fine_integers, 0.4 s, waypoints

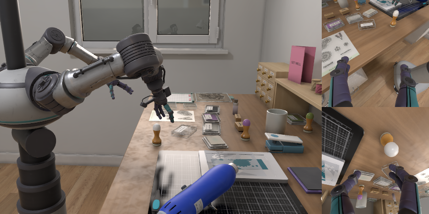R 365 -222 868, 35 -5 -94, 12 99 0, 47, tips 0 -31 96, 8 28 98, -8 28 98. L 412 111 880, 12 -76 -64, -99 -9 -8, 83, tips 0 50 97, 8 -50 97, -8 -49 97. Camera -267 -919 1176, 63 72 -28, 75 -66 0
36522,-22172,86780,1708,27810,-362,4739,0,-3059,9622,760,2810,9768,-760,2811,9759,41233,11150,88020,17863,-16902,9119,8320,0,4961,9655,760,-4951,9666,-760,-4884,9694

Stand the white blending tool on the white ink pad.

33775,-18792,87325,184,27877,5,5559,0,-3380,9567,760,3338,9703,-760,3339,9695,41252,11167,88015,17960,-16804,9116,8220,0,4964,9612,760,-4936,9669,-760,-4848,9710
